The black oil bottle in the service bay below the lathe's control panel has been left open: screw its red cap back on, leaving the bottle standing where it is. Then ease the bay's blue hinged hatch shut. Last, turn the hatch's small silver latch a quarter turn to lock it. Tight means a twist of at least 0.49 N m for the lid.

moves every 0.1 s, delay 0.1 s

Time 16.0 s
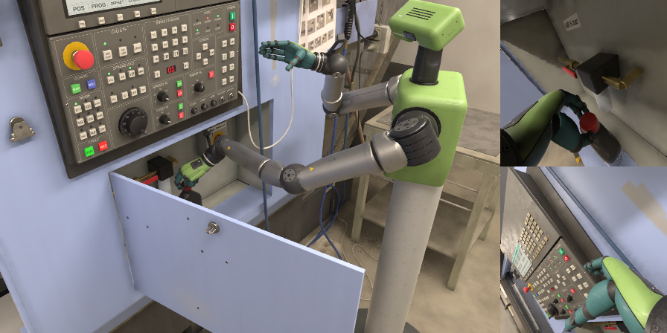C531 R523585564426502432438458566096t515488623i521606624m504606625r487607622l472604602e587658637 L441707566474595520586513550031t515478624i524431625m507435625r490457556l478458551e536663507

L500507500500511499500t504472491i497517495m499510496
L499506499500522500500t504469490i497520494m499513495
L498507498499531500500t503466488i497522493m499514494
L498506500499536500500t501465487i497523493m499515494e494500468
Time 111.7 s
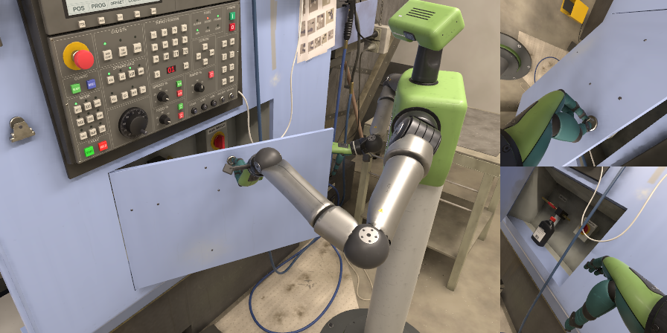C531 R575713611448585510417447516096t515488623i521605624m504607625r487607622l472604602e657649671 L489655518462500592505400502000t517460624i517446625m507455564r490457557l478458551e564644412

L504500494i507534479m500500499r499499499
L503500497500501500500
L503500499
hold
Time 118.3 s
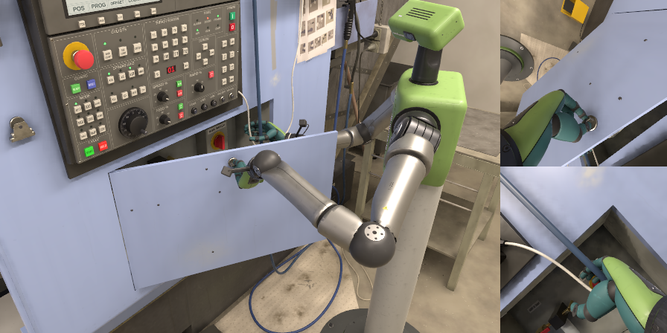C531 R500666594404500471472474592051t515513624i521577625m504582625r488582622l473586609e620689634 L490655516464500593505400502000t516460624i517446625m507455563r490457556l478458551e565642410

R488499497t500504500i500496500m500495500r500495500l500495500
R493500498t500504500i500496500m500496500r500495500l500496500
Rt500504500i500496500m500496500r500495500l500495500
Rt500503500i500496500m500496500r500495500l500495500
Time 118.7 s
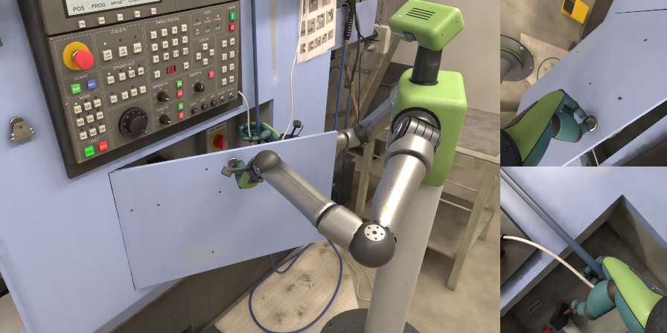C531 R495666593404500471472474592040t515518624i521571625m504576625r488575622l473579609e616689631 L490655516464500593505400502000t516460624i517446625m507455563r490457556l478458551e565642410

Rt500504500i500496500m500496500r500495500l500496500
Ri500496500m500496500r500495500l500495500
Rt500504500i500496500m499496500r500495500l500495500
Rt500504500i500496500m499496500r500495500l500495500
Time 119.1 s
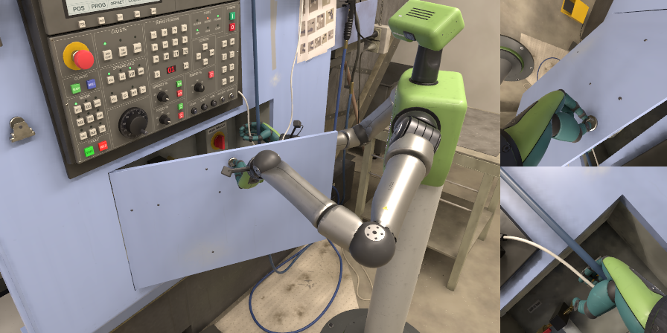C531 R495666593404500471472474592031t515522624i521566625m504571625r488569622l473572609e616689631 L490655516464500593505400502000t516460624i517446625m507455563r490457556l478458551e565642410

Rt500504500i500496500m500496500r500495500l500495500
Rt500504500i500496500m500496500r500495500l500495500
Rt500504500i500496500m500496500r500495500l500495500
Rt499504500i500496500m500496500r500495500l500495500
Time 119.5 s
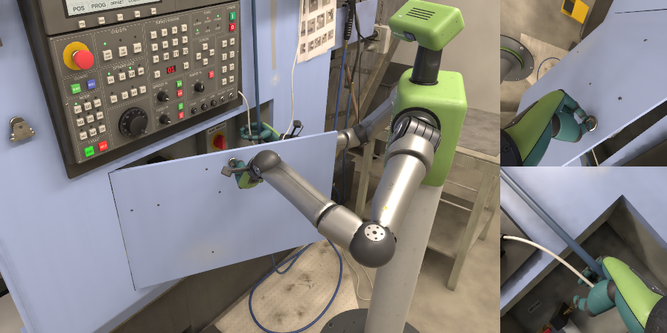C531 R495666593404500471472474592021t516527624i521561625m504566625r488563622l472566609e616689631 L490655516464500593505400502000t516460624i517446625m507455563r490457556l478458551e565642410

Rt499504500i500496500m500496500r500495500l500495500
Rt500504500i500496500m500496500r500495500l500495500
Rt500504500i500496500m500496500r500495500l500495500
Rt500504500i500496500m500496500r500495500l500495500
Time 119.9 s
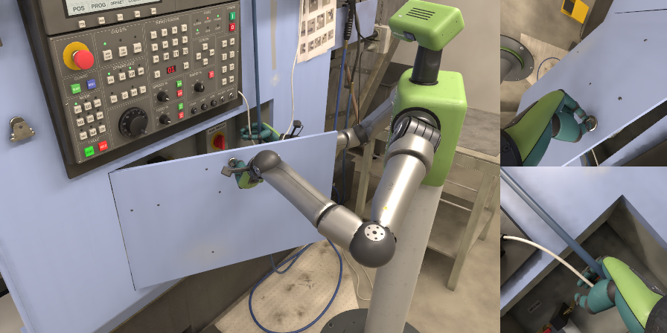C531 R495666593404500471472474592012t515532624i521556625m504561625r488557622l472560609e616689631 L490655516464500593505400502000t516460624i517446625m507455563r490457556l478458551e565642410

Rt500504500i500495500m500496500r500495500l500495500
Rt500505500i500495500m500495500r500495500l500495500
Rt500505500i500495500m500495500r500495500l500495500
Rt500505500i500499499m500495500r500495500l500494500
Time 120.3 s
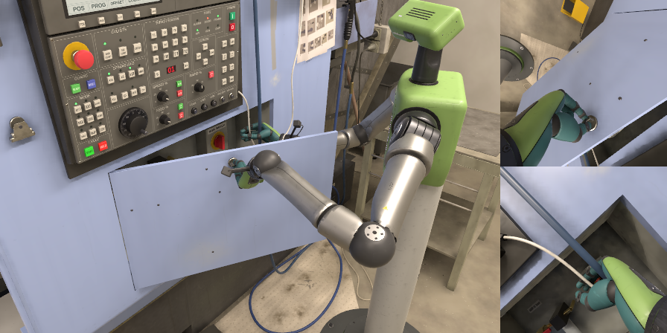C531 R495666593404500471472474592002t515537624i521554626m504555625r488550622l472553609e616689631 L490655516464500593505400502000t516460624i517446625m507455563r490457556l478458551e565642410

Rt500505500m500495500
Rt500505500m500495500
Rt500505500m500495500
Rt500505500i500500501m500496500
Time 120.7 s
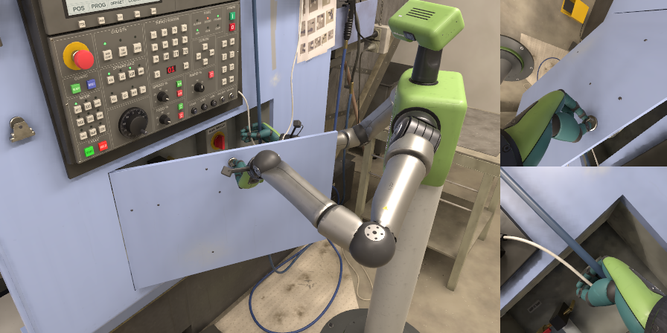C531 R495666593404500471472474592000t515542625i521554625m504549626r488547622l472549609e616689631 L490655516464500593505400502000t516460624i517446625m507455563r490457556l478458551e565642410

Rt500505500i500500501
Rt501510496i500494498m501496498
Rt502525490i499484494m501492496
Rt504538480i498476489m501488493
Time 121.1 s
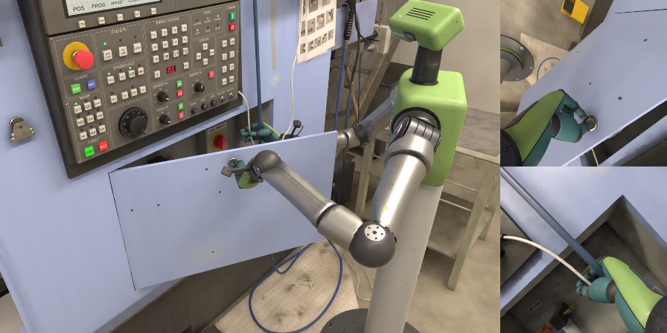C531 R495666593404500471472474592000t516546624i522554626m504548626r488547622l472549609e616689631 L490655516464500593505400502000t516460624i517446625m507455563r490457556l478458551e565642410

Rt505539478i497476489m501488493
Rt505536479i497475488
hold
hold
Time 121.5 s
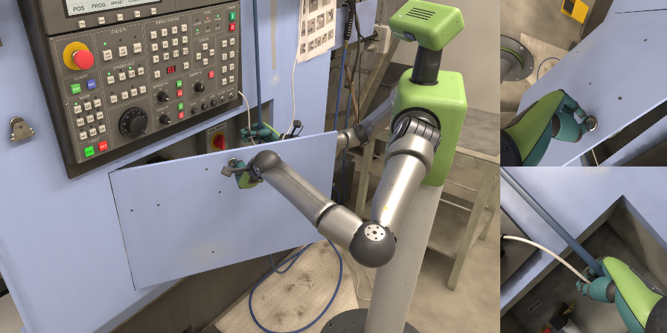C531 R495666593404500471472474592000t515550623i522555627m505546625r488547622l472549609e616689631 L490655516464500593505400502000t516460624i517446625m507455563r490457556l478458551e565642410

hold
hold
hold
hold
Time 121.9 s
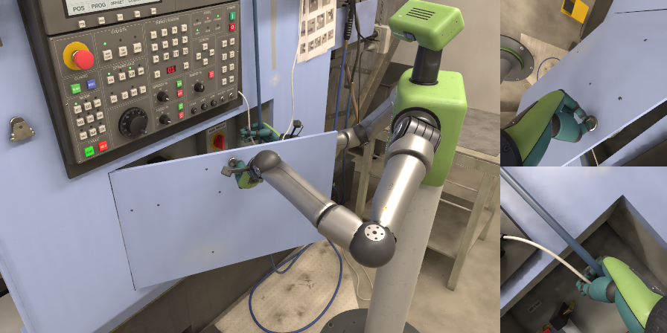C531 R495666593404500471472474592000t515550623i522555627m505546625r488547622l472549609e616689631 L490655516464500593505400502000t516460624i517446625m507455563r490457556l478458551e565642410

hold
hold
hold
hold
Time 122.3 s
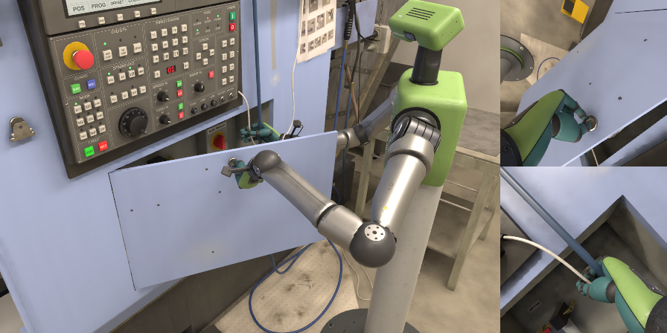C531 R495666593404500471472474592000t515550623i522555627m505546625r488547622l472549609e616689631 L490655516464500593505400502000t516460624i517446625m507455563r490457556l478458551e565642410

hold
hold
hold
hold
R506499500
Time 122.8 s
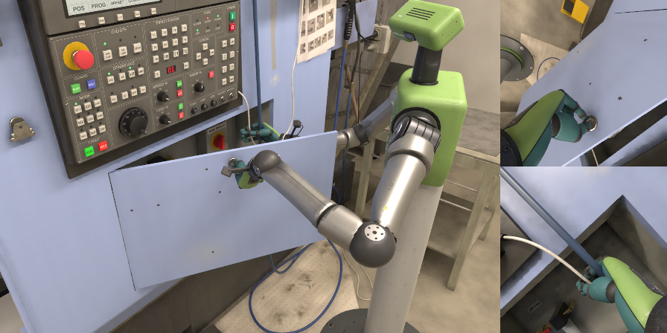C531 R495666593404500471472474592000t515550623i522555627m505546625r488547622l472549609e616689631 L490655516464500593505400502000t516460624i517446625m507455563r490457556l478458551e565642410

R511498500
R514497501
R514496501 Lt501466481i507535477
R517495501500501500500
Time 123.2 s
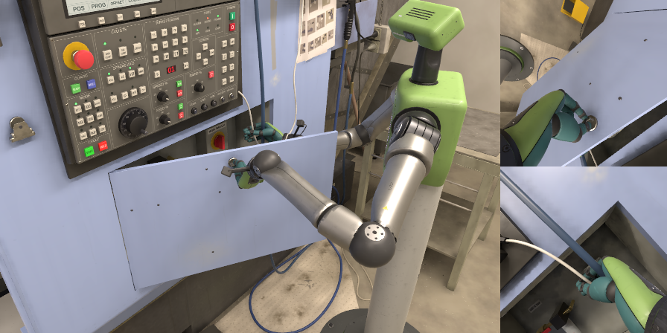C531 R500665593404500471472474592000t515550623i522555627m505546625r488547622l472549609e620690632 L490655516464500593505400502000t516460624i517446625m507455563r490457556l478458551e565642410

R521495501e513500507
R524494501e515500509
R525493502500501501500e516500508
R525490504500503501500
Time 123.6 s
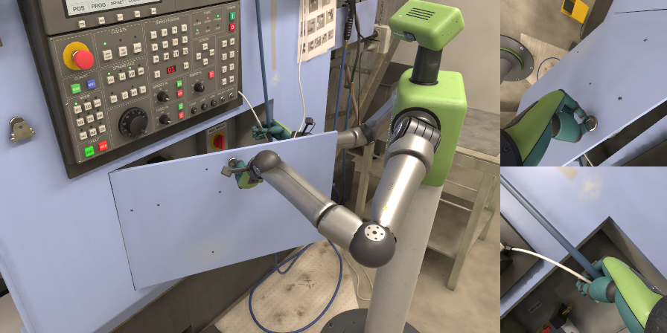C531 R509662594404500472473474593000t515550623i522555627m505546625r488547622l472549609e626690636 L490655516464500593505400502000t516460624i517446625m507455563r490457556l478458551e565642410

R524488507500504502500
R521485509500504503500
R518483511499505503500
R516482512499506503500
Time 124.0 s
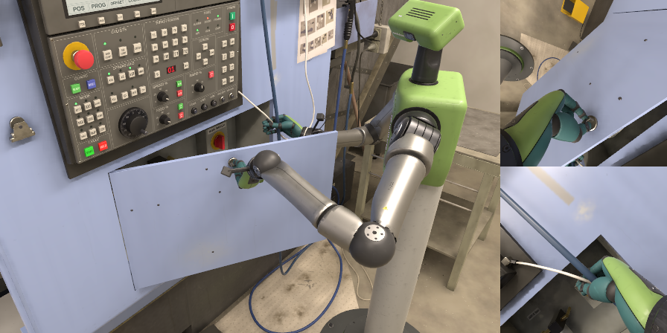C531 R518657597403498477479474594000t515550623i522555627m505546625r488547622l472549609e631691637 L490655516464500593505400502000t516460624i517446625m507455563r490457556l478458551e565642410

R516482512500506504500e505498504
R517481512500506504500e504498505
R516481512499506504500e504499503
R516482512499506503500
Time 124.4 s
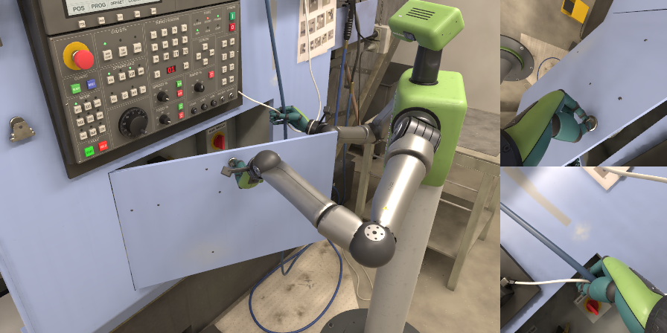C531 R525649603401493486489474596000t515550623i522555627m505546625r488547622l472549609e633690639 L490655516464500593505400502000t516460624i517446625m507455563r490457556l478458551e565642410

R516482513500506503500
R517481513500507504500
R518481514500507504500
R517482514499508504500e501499501
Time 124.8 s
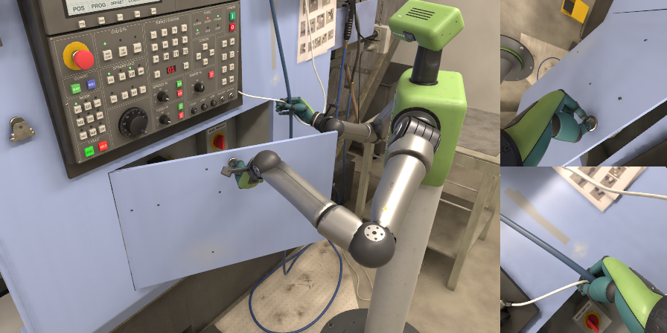C531 R531641608401488495499474596000t515550623i522555627m505546625r488547622l472549609e634690639 L490655516464500593505400502000t516460624i517446625m507455563r490457556l478458551e565642410

R517482515500510504500
R517482516500511503500
R518483517500511503500
R520482519500512504500 L503500501
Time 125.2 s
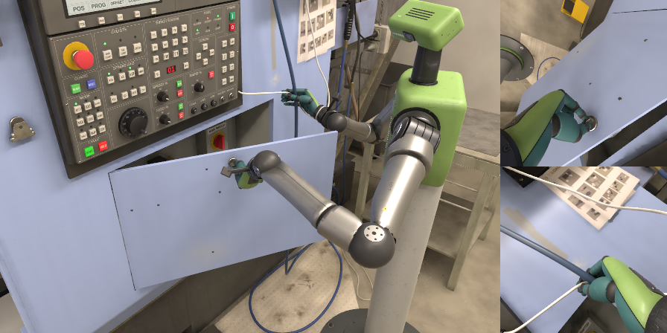C531 R535633613402485509512473596000t515548624i522554626m505545624r488547622l472549609e631691637 L490655516464500593505400502000t516460624i517446625m507455563r490457556l478458551e565642410

R520482519500513504500e495500499
R518482518500513504500
R521482520500513504500
R523482522500512505500
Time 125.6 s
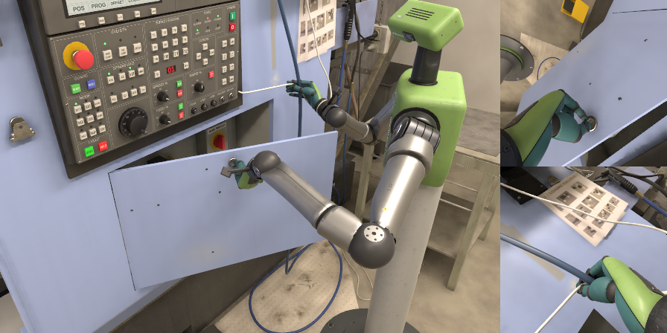C531 R541626621405481526531473591000t515546625i521553626m505543624r488547622l472549609e627691636 L490655516464500593505400502000t516460624i517446625m507455563r490457556l478458551e565642410

R520483521501512504500
R522484524501512504500t505540477e500495507
R520487523500510504500e502494509
R517489520500508504500
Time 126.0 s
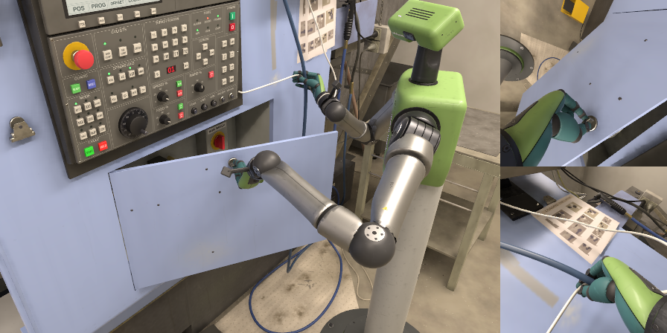C531 R547620629412477541546473585000t515546625i521552626m505543624r488547622l472549609e626689637 L490655516464500593505400502000t516461624i517446625m507455563r490457556l478458551e565642410

R515491517500507503500
R513492514500506502500
R511493513500505502500
R510494512500504502500
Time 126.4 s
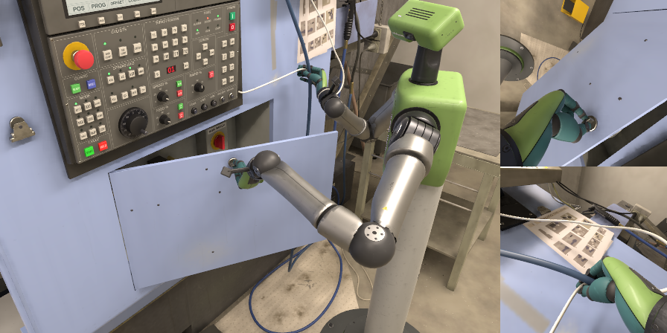C531 R551617635417474549555474579000t515547624i521552626m505543624r488547622l472549609e626688638 L490655516464500593505400502000t516460624i517446625m507455563r490457556l478458551e565642410

R509494510500503502500
R508495508500502502500
hold
hold
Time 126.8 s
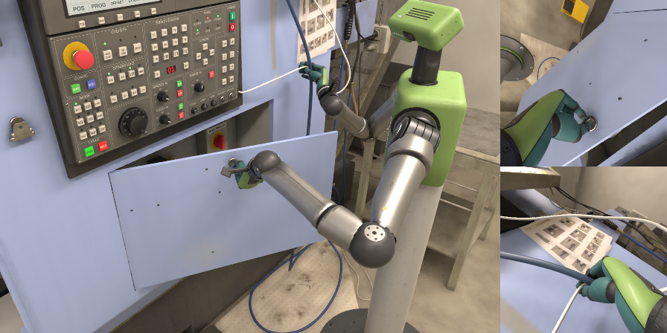C531 R552616637419473552558474577000t515547624i521552626m505543624r488547622l472549609e626688639 L490655516464500593505400502000t516461624i517446625m507455563r490457556l478458551e565642410

hold
hold
hold
hold
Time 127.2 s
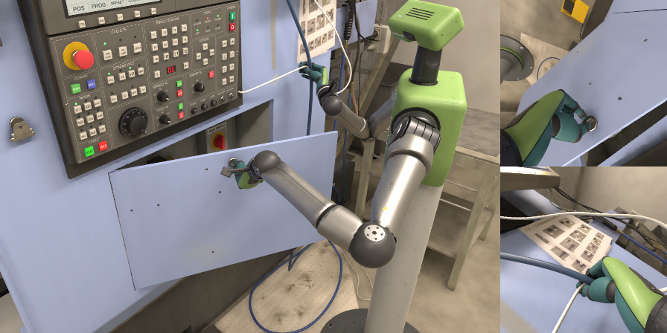C531 R553616637419473553559474577000t515547624i521552626m505543624r488547622l472549609e626688639 L490655516464500593505400502000t516460624i517446625m507455563r490457556l478458551e565642410

hold
R506498503
hold
hold
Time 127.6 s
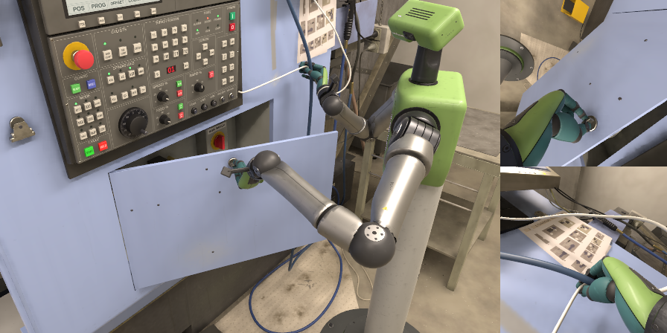C531 R553616637419473553559474577000t515547624i521552626m505543624r488547622l472549609e626688639 L490655516464500593505400502000t516460624i517446625m507455563r490457556l478458551e565642410

hold
R503498501500497501500
R502499499500495501500
R500499498499493500500
R499499497499493500500
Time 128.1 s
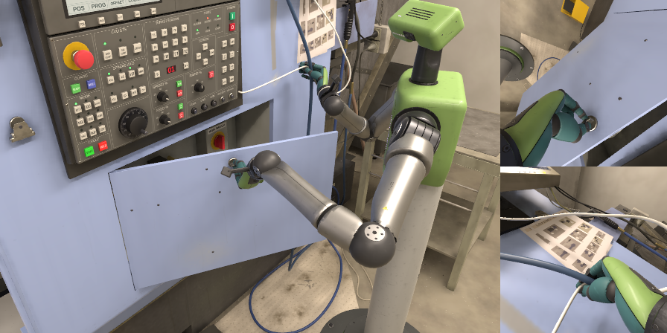C531 R552616636417473548555475580000t515548624i522553626m505544624r488547622l472549609e627688639 L490655516464500593505400502000t516460624i517446625m507455563r490457556l478458551e565642410

R498499496500493501500e504497506
R497500496500493500500t505537479 L502500502
R496499496500493500500 Lt503465481
R496500495500494500500
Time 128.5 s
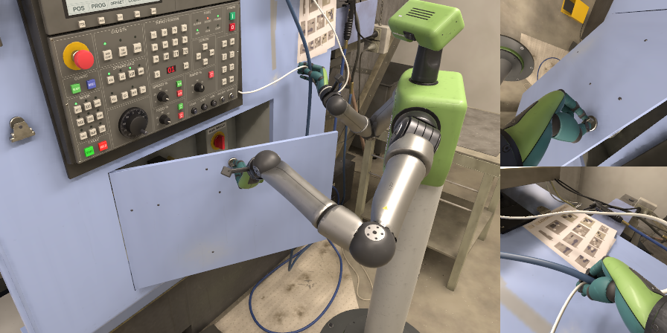C531 R550616634413473540547475585000t515549624i522554626m505545624r488547622l472549609e629687641 L490655516464500593505400502000t516460624i517446625m507455563r490457556l478458551e565642410

hold
hold
hold
hold
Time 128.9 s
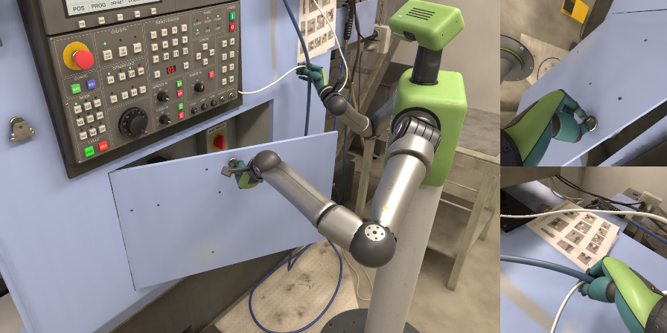C531 R550616633412472538545475586000t515549624i522554626m505545624r488547622l472549609e629687641 L490655516464500593505400502000t516460624i517446625m507455563r490457556l478458551e565642410

hold
L501500505500500500500
L500500508500498500500
L500500511500497500500
L499500512500497500500
